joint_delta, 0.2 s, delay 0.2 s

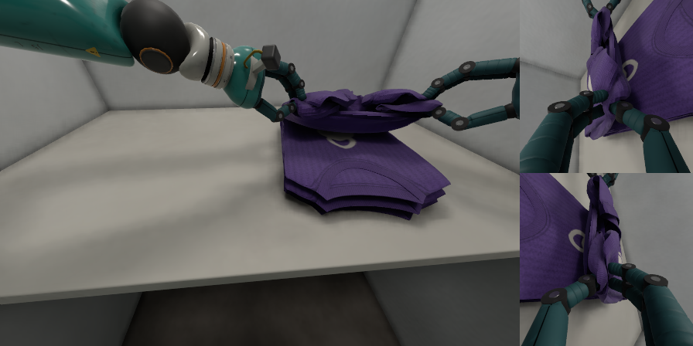R joints 33 60 -21 93 109 -41 -25, 569 -235 153, 55 74 -40, 56 3 83, 2, tips 0 -10 144, 12 9 145, -12 9 145. L joints 70 54 -73 104 -143 16 -114, 558 8 149, 54 -74 -41, -56 5 -83, 0, tips 0 9 144, 12 -6 145, -12 -7 146. Torso joints 480. Base. Head 10 38. Camera 193 15 246, 78 14 -62, 17 -99 0

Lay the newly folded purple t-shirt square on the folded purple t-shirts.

R487507496508503489447498t500511495i500492497m500492497 L518506461505500486471500t500488494i500508497m500510496
